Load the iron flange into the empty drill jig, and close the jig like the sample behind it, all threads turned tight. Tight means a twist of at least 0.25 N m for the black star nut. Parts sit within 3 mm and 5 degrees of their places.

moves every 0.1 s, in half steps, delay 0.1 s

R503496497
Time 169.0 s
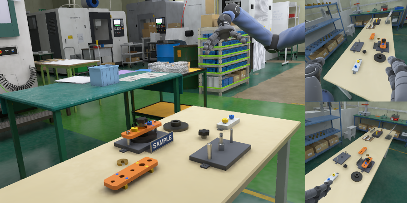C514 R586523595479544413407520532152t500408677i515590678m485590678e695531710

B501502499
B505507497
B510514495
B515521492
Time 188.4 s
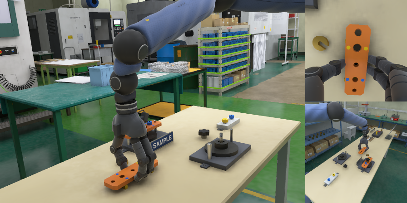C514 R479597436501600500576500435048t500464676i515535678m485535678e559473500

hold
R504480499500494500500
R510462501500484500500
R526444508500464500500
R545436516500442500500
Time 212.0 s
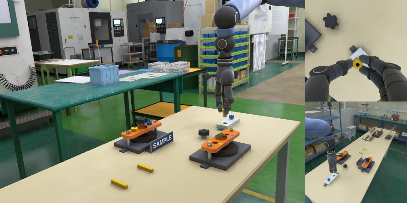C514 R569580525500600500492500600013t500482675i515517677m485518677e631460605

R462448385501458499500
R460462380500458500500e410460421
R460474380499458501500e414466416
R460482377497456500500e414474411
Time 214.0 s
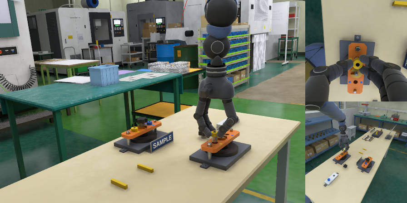C514 R545580457498600504424496565012t500483675i515517677m485518677e578449547

R501506499
R501508499
R501508499
R503506497
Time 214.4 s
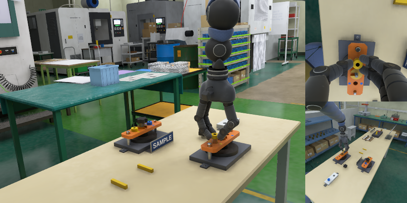C514 R545582457498600505424495565012t500483675i515517677m485518677e577450546

R503504497
R503506497t500518492i500486495m500484494
R501504499t500506497i500495498m500494498
Rt500499500i500501500m500501500
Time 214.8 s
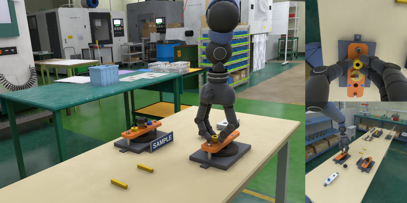C514 R545584457498600505424495565013t500483675i515517677m485518677e577451546

Rt500498500i500502500m500502500
Rt500497500i500503500m500503500
Rt500497500i500504500m500504500
Rt500491500i500509500m500508500
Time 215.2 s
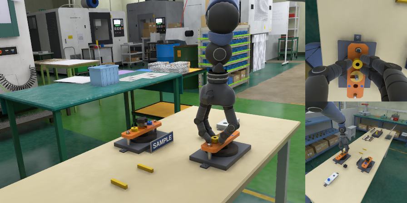C514 R545584457498600505424495565019t500479675i515520677m485521678e577451546

Rt500492501m500506500
hold
Ri500502501
hold
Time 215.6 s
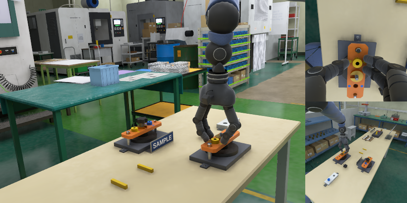C514 R545584457498600505424495565034t500471676i515528677m485528678e577451546

hold
R503482497e503488497
R503468500
R507456513500502503500i500499500
R517454531499506507500e535472545
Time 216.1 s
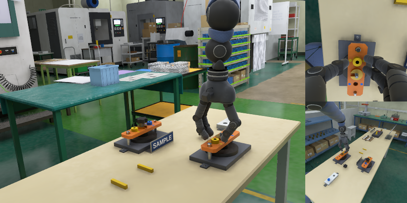C514 R545582457498600505424495565035t500471676i515528678m485528678e578448546

R532458562496512518500e560462578
R544468587492516531500e585478616
R551478603492520540500e596504636
R554486608492522543500e604524637
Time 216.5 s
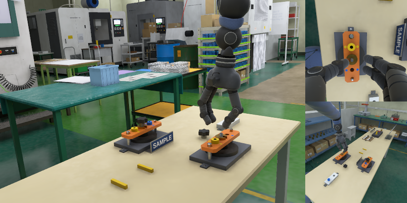C514 R549574467488599504429489569035t500471676i515527678m485528678e589442561

R552492607493526535500e601530620
R551496605496528521500e598530606
R551500605499528510500e595530592
R551504608500530503500e597530586
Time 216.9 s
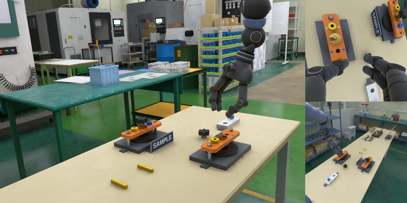C514 R560571492462592502449477583035t500471676i515527678m485528678e610446586

R548508611498530493500e603532581
R548514611497530483500
R547520610494528469500
R542526608488526458500
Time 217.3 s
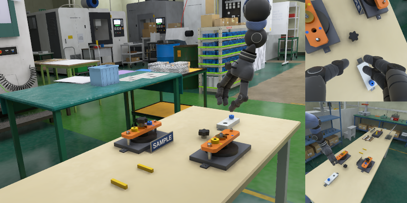C514 R570573516466594507466481592035t500471676i515527678m485528678e631453604

R537532597487522456500e577540544
R532540584488520463500e556538532
R523542559493514476500e534528519
R516540538497510486500e519526512
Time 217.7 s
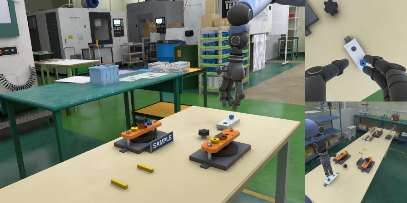C514 R578580535491600503477495597035t500471676i515527678m485528678e648462614

R509522517e506518506
R506506503e503508503
R503498497500500500500
hold
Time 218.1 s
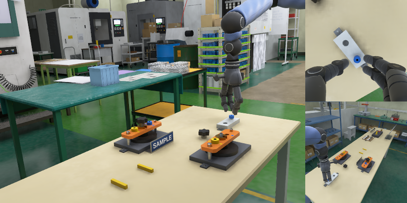C514 R581587542500600500483500599035t500471676i515527678m485528678e650465615

R501498499
R500508497
R500518497t500502501i500499500m500498501e496522501
R500524497t500503499i500497499m500498500e497522503
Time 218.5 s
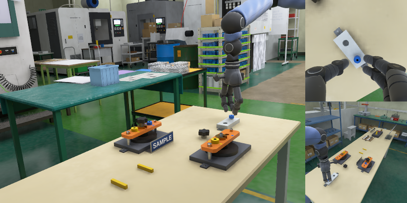C514 R581588542500600500483500599035t500471676i515527678m485528678e650465615

R501524499t500501500i500498500m500499500
R501518499t500503499i500497499m500497499
R501510499t500510497i500493498m500492498
Rt500504500i500495500m500495500
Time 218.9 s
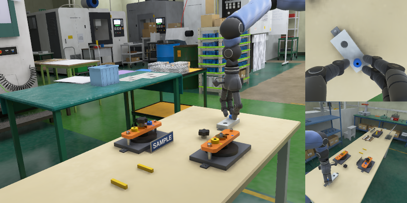C514 R580593542500600500483500599030t500473676i515525678m485526678e648468615

R501498496t500509501i500490501m500490501
R501498496t500500501i500500501m500500501
Rt500513496i500490497m500490497
Rt500518492i500486494m500485494
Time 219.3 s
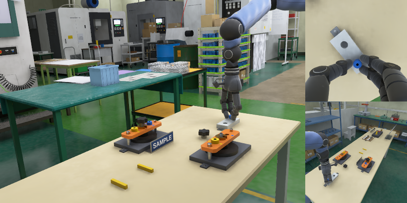C514 R580594542500600500483500599014t500481676i515517678m485518678e648469615

Rt500514494i500489495m500488495
Rt500514494i500489496m500486495
hold
Rt500515493m500485494
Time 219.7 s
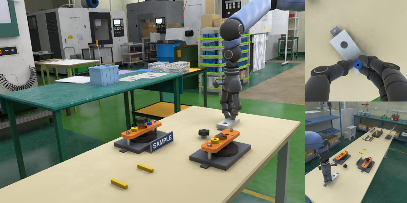C514 R580594542500600500483500599008t500485674i515514676m485517677e648469615

hold
R501496499
R501486499
R503472497
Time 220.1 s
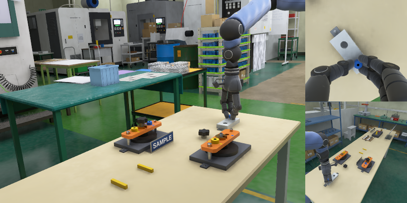C514 R580594542500600500483500599008t500485674i515514676m485517677e648469615

R500456489500498500500
R495444479500492500500
R487436453500484500500e470466482
R478436425500478500500t500517492i500487495m500482493e443450467
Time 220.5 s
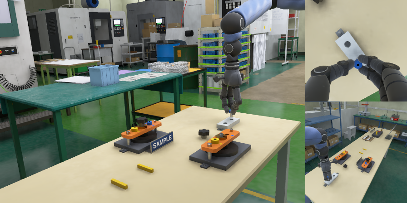C514 R580588541500600500482500598008t500485674i515514676m485517677e649466615

R469442403500472500500t500520491i500485494m500480492e417446450
R466454392500468500500t500523489i500483493m500478491e407450440
R466466386500466500500i500484493e403452433
R465474387500464500500t500522489
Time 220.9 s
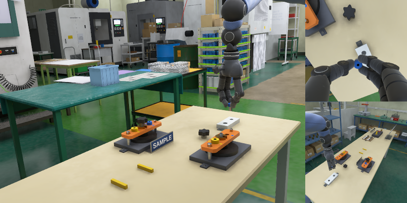C514 R574575522500600500462500593007t500486674i515513676m485517677e632454605

R466480386499464499500m500478490
R465486384497464500500
R465494384499466501500e411480416
R466500383499468501500e411482408
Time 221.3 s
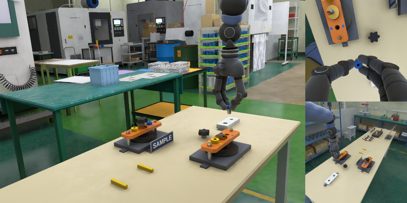C514 R567571498500600500440500580007t500486674i515513676m485517677e612447588

R469508391500474500500e420494416
R473516407499480501500e434508427
R484528442499488501500e457518458
R495536479e479528488
